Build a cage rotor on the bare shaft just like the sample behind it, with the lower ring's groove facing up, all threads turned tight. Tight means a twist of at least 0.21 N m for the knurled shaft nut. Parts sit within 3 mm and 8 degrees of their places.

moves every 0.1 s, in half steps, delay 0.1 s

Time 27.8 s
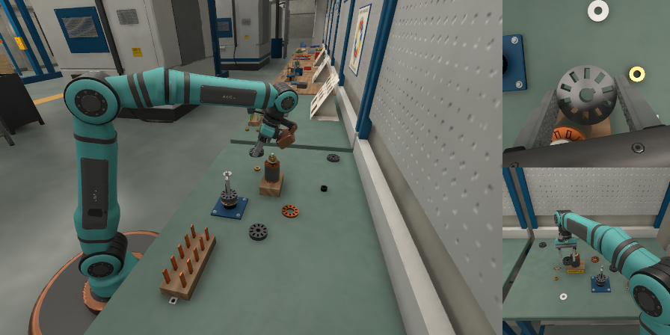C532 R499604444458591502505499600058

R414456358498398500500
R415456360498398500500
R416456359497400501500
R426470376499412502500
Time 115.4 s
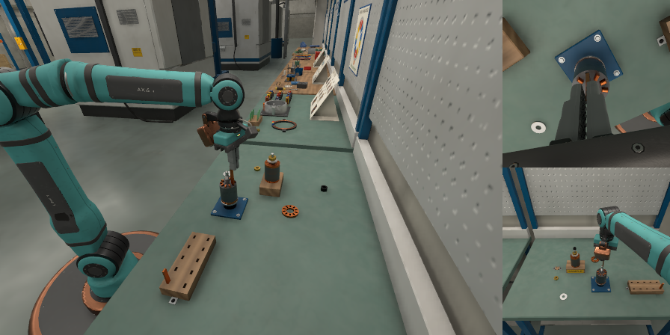C532 R484594401501600500448500415004

R498526501
R498538501
R497548499
R497556499
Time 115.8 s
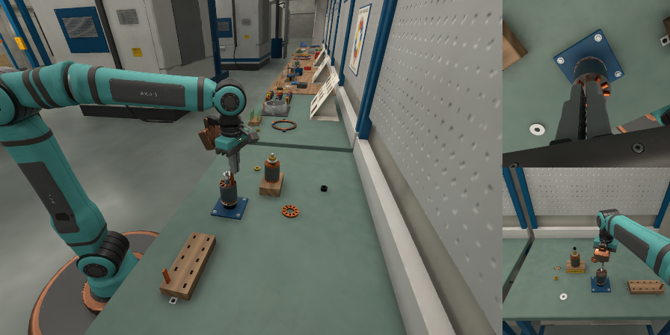C532 R484598401499600501448500415004

R497558499
R497558499
R497546499
R497536499
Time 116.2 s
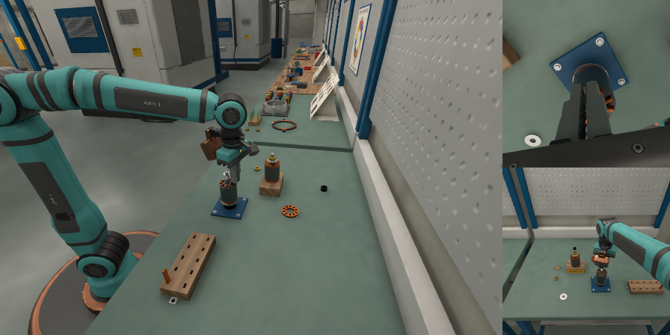C532 R484608401499600501448500415004

R497520499
hold
hold
hold
